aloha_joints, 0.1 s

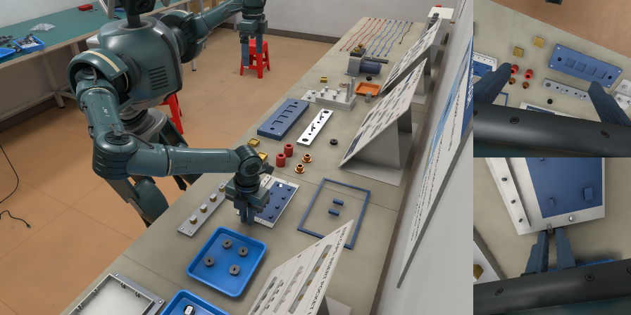R joints 85 46 -105 91 -93 72 -37, 489 -247 17, -1 0 -100, 99 -13 -1, 12. L joints 118 48 -85 117 119 -103 74, 344 172 322, 0 0 -100, 0 100 0, 110. Torso joints 368. Base. Camera 740 -846 725, -33 73 -60, 92 40 -3
[2.067, 0.833, -1.489, 2.041, 2.083, -1.804, 1.285, 1.00, 1.490, 0.802, -1.828, 1.586, -1.624, 1.260, -0.643, 0.11, 0.368, 0.000, 0.000, 0.000]

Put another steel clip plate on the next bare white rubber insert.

[2.067, 0.833, -1.489, 2.041, 2.083, -1.804, 1.285, 1.00, 1.490, 0.802, -1.828, 1.586, -1.624, 1.261, -0.644, 0.09, 0.368, 0.000, 0.000, 0.000]
